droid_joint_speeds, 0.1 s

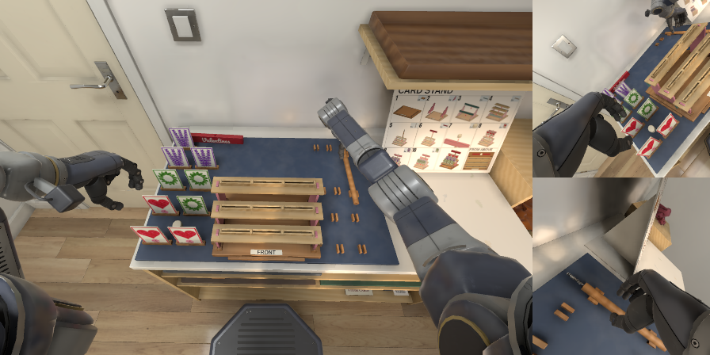R joints 9 62 -51 26 8 -87 102, 649 -301 56, 0 0 -100, 7 -100 0, 34, tips 15 22 125, 21 71 125, 4 71 125, -13 72 122, -28 74 109. L joints 79 46 -45 131 68 -110 2, 350 288 280, 0 0 -100, -95 33 0, 36, tips 15 -21 124, 23 -72 125, 6 -72 125, -10 -40 66, -22 -39 59. Torso joints 631. Base. Head 0 54. Camera 107 1 682, 58 0 -82, 0 -100 0

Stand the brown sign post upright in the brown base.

[0.05, -0.08, -0.01, 0.07, -0.03, 0.02, 0.02, 0.64, 0.000, 0.000, 0.000, 0.000, 0.000, 0.000, 0.000, 0.000, 0.000, 0.000, 0.000, 0.000, 0.000, 0.000, 0.000, 0.00, 0.00, 0.00, 0.00, 0.00, 0.00, 0.00, 0.63, 0.000, 0.000, 0.000, 0.000, 0.000, 0.000, 0.000, 0.000, 0.000, 0.000, 0.000, 0.000, 0.000, 0.000, 0.000, 0.000, 0.000, 0.000, 0.00, 0.00, 0.00]
